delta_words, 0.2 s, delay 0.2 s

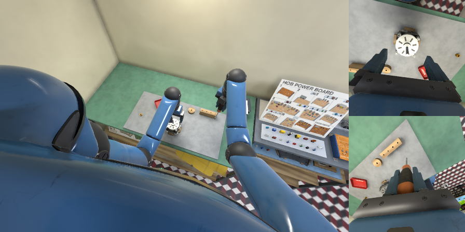R 260 671 440, 0 100 -1, 71 0 -71, 30. L -8 754 418, 0 100 1, -95 0 33, 94. Base. Head 25 60. Camera 912, 0 87 49, 100 0 0

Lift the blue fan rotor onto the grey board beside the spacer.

R right 0 close 6 L left 1 down 8 tipaway 0 close 40 B500500500 E499500
